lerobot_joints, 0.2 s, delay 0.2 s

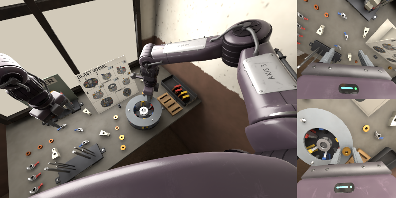R joints 96 21 -117 83 -66 8 87, 523 -107 906, 0 0 -100, 91 -41 0, 36. L joints 121 60 -131 112 -72 9 12, 437 306 985, 0 0 -100, 81 -59 0, 78. Torso joints 781. Base. Camera 127 -14 1480, 55 -12 -83, -21 -98 0
{"right_j1.pos": 96.3, "right_j2.pos": 21.2, "right_j3.pos": -117.3, "right_j4.pos": 83.5, "right_j5.pos": -65.5, "right_j6.pos": 8.5, "right_j7.pos": 86.8, "right_grip.pos": 33, "left_j1.pos": 121.3, "left_j2.pos": 59.8, "left_j3.pos": -131.4, "left_j4.pos": 112.1, "left_j5.pos": -71.5, "left_j6.pos": 8.6, "left_j7.pos": 12.1, "left_grip.pos": 71, "t1.pos": 780.9, "forward.pos": 0.0, "left.pos": 0.0, "turn_left.pos": 0.0}

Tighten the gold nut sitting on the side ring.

{"right_j1.pos": 103.1, "right_j2.pos": 17.6, "right_j3.pos": -127.1, "right_j4.pos": 85.4, "right_j5.pos": -58.0, "right_j6.pos": 14.9, "right_j7.pos": 40.5, "right_grip.pos": 33, "left_j1.pos": 121.9, "left_j2.pos": 59.9, "left_j3.pos": -131.1, "left_j4.pos": 112.3, "left_j5.pos": -72.2, "left_j6.pos": 9.1, "left_j7.pos": 12.1, "left_grip.pos": 71, "t1.pos": 775.7, "forward.pos": -0.1, "left.pos": 0.0, "turn_left.pos": 0.0}
